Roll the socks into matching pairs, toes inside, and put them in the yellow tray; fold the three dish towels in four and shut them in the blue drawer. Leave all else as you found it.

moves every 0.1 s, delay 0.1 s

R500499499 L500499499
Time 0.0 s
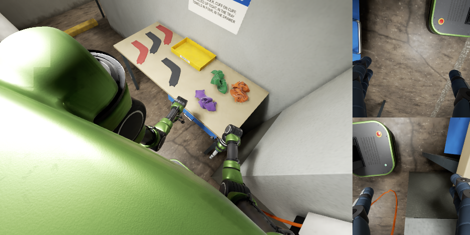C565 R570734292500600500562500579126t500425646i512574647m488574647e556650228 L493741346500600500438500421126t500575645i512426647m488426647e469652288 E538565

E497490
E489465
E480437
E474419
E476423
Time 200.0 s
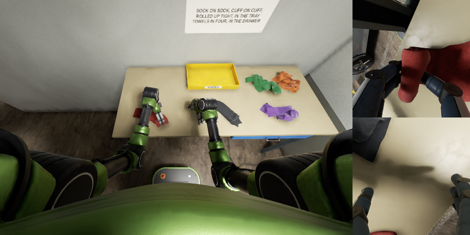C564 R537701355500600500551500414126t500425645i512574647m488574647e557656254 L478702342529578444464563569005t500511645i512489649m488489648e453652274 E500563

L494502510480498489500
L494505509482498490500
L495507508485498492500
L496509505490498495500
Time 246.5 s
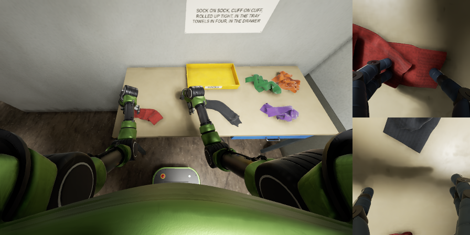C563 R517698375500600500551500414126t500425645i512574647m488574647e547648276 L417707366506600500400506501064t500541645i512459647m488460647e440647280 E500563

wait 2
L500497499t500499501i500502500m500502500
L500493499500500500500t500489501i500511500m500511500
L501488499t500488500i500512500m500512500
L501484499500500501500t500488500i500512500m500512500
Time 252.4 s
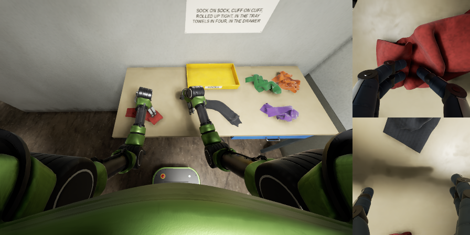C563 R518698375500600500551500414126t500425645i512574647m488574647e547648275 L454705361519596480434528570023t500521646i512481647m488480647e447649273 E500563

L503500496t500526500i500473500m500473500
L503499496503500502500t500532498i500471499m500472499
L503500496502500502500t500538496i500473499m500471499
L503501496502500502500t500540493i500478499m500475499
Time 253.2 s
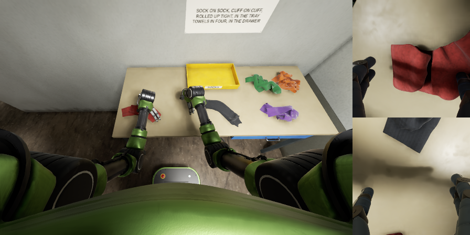C564 R522701375500600500551500414126t500425645i512574647m488574647e551651275 L460707360515598484433521571126t500587639i512431647m488429647e452653270 E500563

L503499495502500502500t500494503
L504499495502500502500t500492504
L504499495502500502500t500490505
L504499496502500502500t500489505
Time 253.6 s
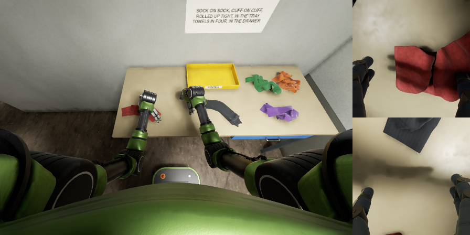C563 R518698375500600500551500414126t500425645i512574647m488574647e547648276 L457705358513598486432519571126t500584641i512429647m488429647e448651268 E500563

L503499496t500489504
L503499496502500501500t500491503
L503500496501500501500t500493502
L503500496501500501500
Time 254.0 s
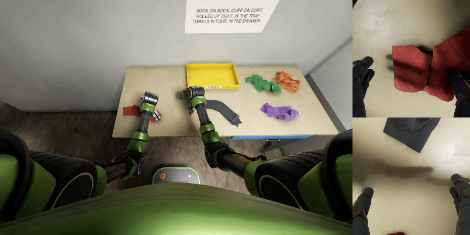C564 R522701375500600500551500414126t500425645i512574647m488574647e551651275 L462707357511599488433516572126t500573646i512429647m488429647e452654266 E500563

L503500496501500501500
L503500496501500501500t500499500
L503501496502500501500
L503501496t500501500
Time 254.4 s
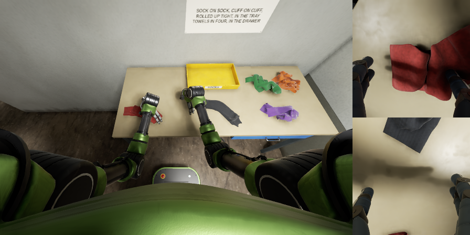C563 R518698375500600500551500414126t500425645i512574647m488574647e547648276 L458705356510599489432514572123t500569646i512429647m488429647e448652265 E500563

L503500496502500501500
L503500496501500501500t500502500
L504500496501500502500
L504500496t500501499
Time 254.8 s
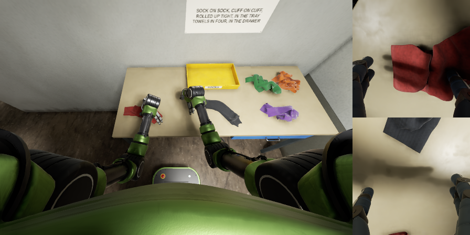C563 R517698375500600500551500414126t500425645i512574647m488574647e547648276 L459705355509599491432512572125t500571646i512429647m488429647e448652263 E500563

L503500496501500501500
L503500496501500501500
L503500496502500501500
L503500496
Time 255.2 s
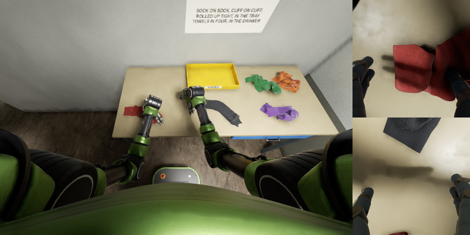C564 R522701375500600500551500414126t500425645i512574647m488574647e551651275 L465708355507599492432511573126t500572645i512429647m488429647e452655262 E500563

L503500496502500501500
L503500496
L503500496501500501500
L503499496501500502500
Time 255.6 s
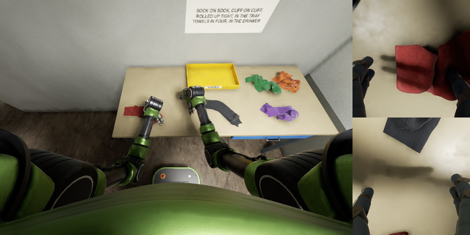C563 R517698375500600500551500414126t500425645i512574647m488574647e547648276 L461706354506600494431509572126t500572645i512429647m488429647e448652260 E500563

L503499496
L503500496501500501500
L503500496501500501500
L503500495502500501500
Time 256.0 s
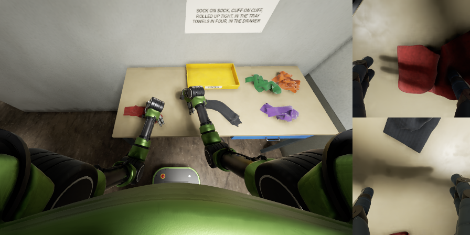C564 R522701375500600500551500414126t500425645i512574647m488574647e551651275 L467708353505600495432507573126t500572645i512429647m488429647e452655260 E500563

L503499495
L503499496502500501500
L503499496
L503499496501500501500
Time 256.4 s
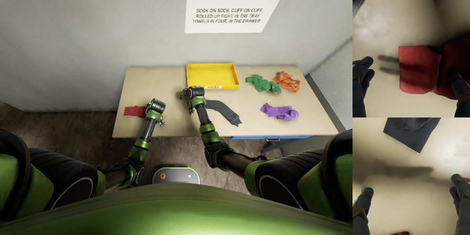C564 R522701375500600500551500414126t500425645i512574647m488574647e551651275 L467708352504600497432505573126t500572645i512429647m488429647e452655258 E500563

L503500496501500501500
hold
hold
hold
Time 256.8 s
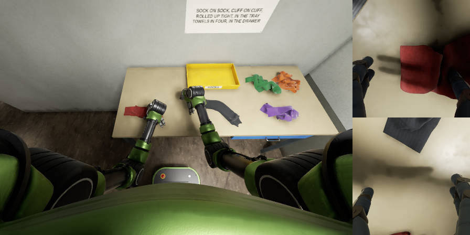C564 R522701375500600500551500414126t500425645i512574647m488574647e551651275 L468708351503600498432503573126t500572645i512429647m488429647e452656257 E500563

hold
L500496499500500501500t500491501i500508500m500508500
L500491499t500487501i500511500m500512500
L500485499t500488500i500511499m500511499
L501481499t500490499i500510499m500511499
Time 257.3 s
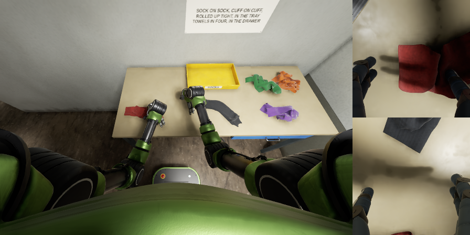C563 R517698375500600500551500414126t500425645i512574647m488574647e547648276 L464705351502600498431503572112t500565646i512435647m488436647e448653257 E500563

L501477499501500500500t500490500i500511500m500511500
L501475499501500501500t500489500i500512500m500513500
L501473498503501502500t500488500i500512500m500513500
L502473496505502504500t500489500i500512500m500512500
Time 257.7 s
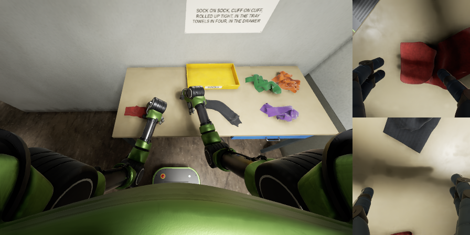C564 R522701375500600500551500414126t500425645i512574647m488574647e551651275 L469700351501600499432502573082t500551646i512450647m488451646e452656257 E500563

L506473492507504506500t500490500i500510500m500505500
L511474486509505508500t500495500i500505500m500505500
L518474478510507509500m500502500
L524474472511507509500t500491498i500507499m500509499
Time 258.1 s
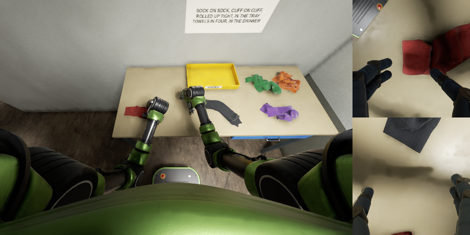C564 R522701375500600500551500414126t500425645i512574647m488574647e551651275 L470693349496600505434494575064t500541646i512460647m488459646e452656255 E500563

L527475468511507509500t500496500i500503500m500502500
L528477467511506508500t500501500i500501500
L526481470509506507500t500504501
L521485474507504505500
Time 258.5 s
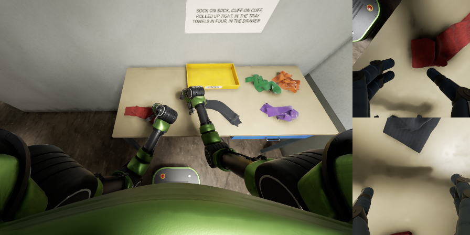C564 R522701375500600500551500414126t500425645i512574647m488574647e551651275 L477685341487598517441479578055t500536645i512464646m488464646e450657247 E500563

L514491483504503503500t500501500
L508495490m500499500
hold
hold
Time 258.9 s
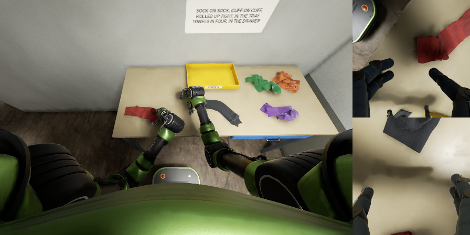C564 R522701375500600500551500414126t500425645i512574647m488574647e551651276 L482682335484596524445471579059t500539646i512463646m488463646e447657244 E500563

hold
hold
L494501503500497499500t500492500i500508500m500508500
L488502507499494498500t500488500i500512500m500512500
L480504513498489497500t500488500i500512500m500512500
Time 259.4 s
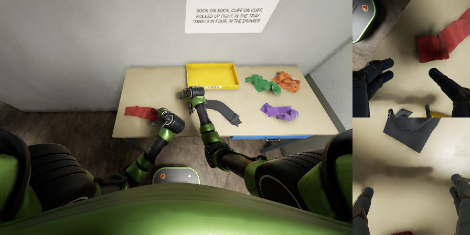C564 R522701375500600500551500414126t500425645i512574647m488574647e551651275 L483682335484596524445471579057t500538646i512464646m488463646e448657244 E500563

L474505518497486495500t500488500i500512500m500512500
L469506522497482494500t500496499i500502499m500502499
L465508524497480494500t500489497i500508498m500508498
L464508524497479494500t500499500i500501500m500501500
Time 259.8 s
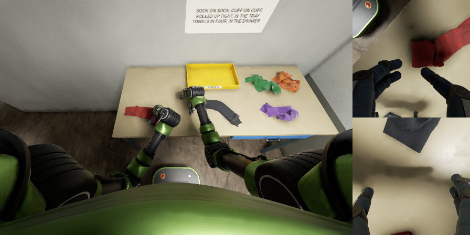C564 R522701375500600500551500414126t500425645i512574647m488574647e551651276 L476683340485597519434476571030t500524645i512477646m488476646e450657247 E500563

L464509524496479493500t500491498i500507499m500507499
L465509523496479493500t500501501i500500501m500500501
L466509523496479493500t500496499i500503500m500503500
L466509521496479493500t500490497i500508498m500508498
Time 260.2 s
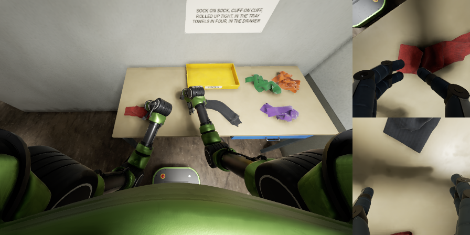C564 R522701375500600500551500414126t500425645i512574647m488574647e551651275 L465686347489599512418484556020t500518644i512481646m488481645e452656254 E500563

L467509521497479493500t500499500i500501500m500501500
L468510520497479493500t500505502i500498501m500498501
L469510519497479493500
L469511518496479494500
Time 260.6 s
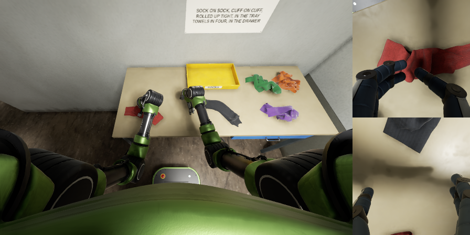C564 R522701375500600500551500414126t500425645i512574647m488574647e551651275 L455689354495600506407493536015t500516644i512483646m488483645e453655263 E500563

L470511518496479494500
L471511517497482494500
L471511517497485495500
L471511516498490497500
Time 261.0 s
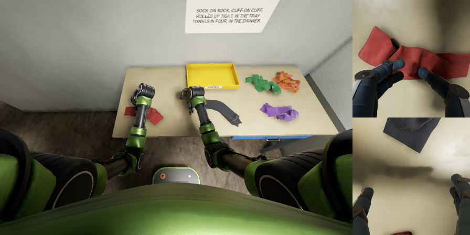C563 R517698375500600500551500414126t500425645i512574647m488574647e547648276 L441691360501600501401501514023t500521645i512481646m488480646e448650272 E500563

L470511517
L471512516
L473513515
L478513512
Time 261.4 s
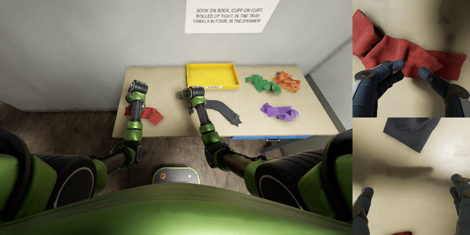C563 R518698375500600500551500414126t500425645i512574647m488574647e547648275 L432694365504600499400504506023t500521645i512481646m488480646e445647278 E500563

L483514508
L490514505
L495513502
L498513500
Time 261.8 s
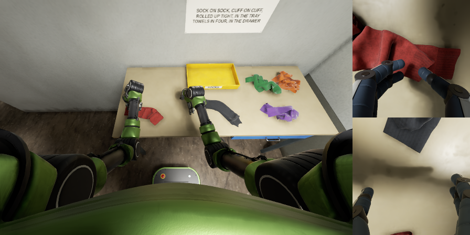C563 R518698375500600500551500414126t500425645i512574647m488574647e547648275 L426699368504600499400504505023t500521645i512481646m488480646e443646281 E500563

L500514499
L500514499
L501513499
L500511499
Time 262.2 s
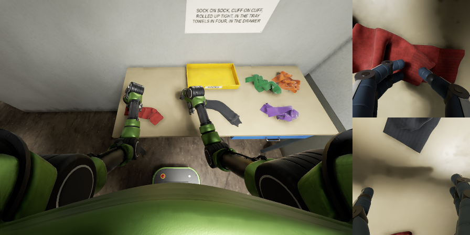C563 R518698375500600500551500414126t500425645i512574647m488574647e547648275 L425703368504600499400504505023t500521645i512481646m488480646e443646281 E500563

L500508499
L500505499
hold
hold
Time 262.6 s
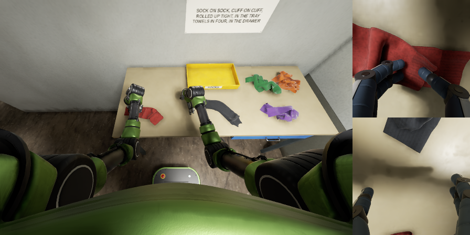C563 R518698375500600500551500414126t500425645i512574647m488574647e547648275 L425707368504600499400504505023t500521645i512481646m488480646e443646281 E500563

hold
L499499499501500499500t500496500i500504500m500504500
L498499499t500495500i500505500
L497499499500500498500m500505500
L496499499500500498500t500495500i500505500m500505500
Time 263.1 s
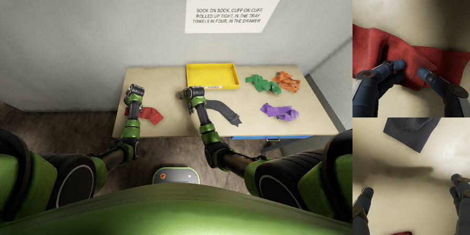C563 R518698375500600500551500414126t500425645i512574647m488574647e547648275 L425707369504600500400504505018t500518645i512483647m488482646e443646281 E500563

L496499500500500497500t500495500i500505500m500505500
L496499500t500495500i500505500m500505500
L496499500500500498500t500495500i500505500m500505500
L496499499500500498500t500495500i500505500m500505500
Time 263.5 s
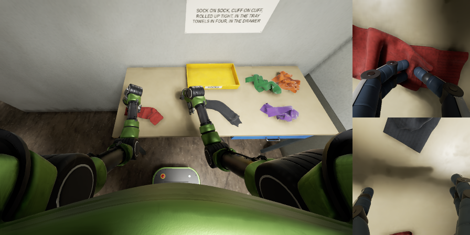C563 R518698375500600500551500414126t500425645i512574647m488574647e547648275 L424707369507600500400507506007t500513646i512488647m488488647e442646281 E500563

L496499499500500497500t500495500i500505500m500505500
L496499499t500495500i500505500m500505500
L497499499t500495500i500506500m500505500
Lt500494500i500506500m500506500
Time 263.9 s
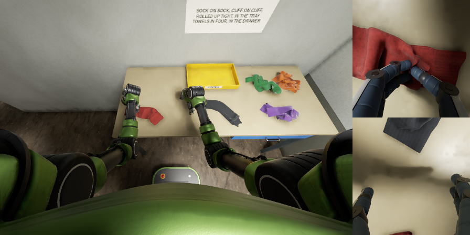C563 R518698375500600500551500414126t500425645i512574647m488574647e547648275 L423707369510600500401510505000t500508646i512493647m488493647e441646282 E500563

Lt500494499i500507499m500507499
Lt500492496i500508496m500506497
Lt500482491i500516493m500514494
Lt500475485i500522489m500520490
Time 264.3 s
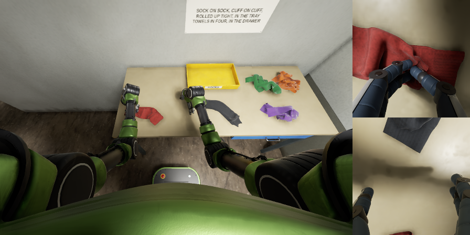C563 R518698375500600500551500414126t500425645i512574647m488574647e547648275 L422707369510599500401510506000t500507647i512494649m488495648e441646282 E500563

Lt500474484i500522488m500521489
Lt500476485i500522488m500518490
Lt500477486
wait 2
L500498499
L499496499
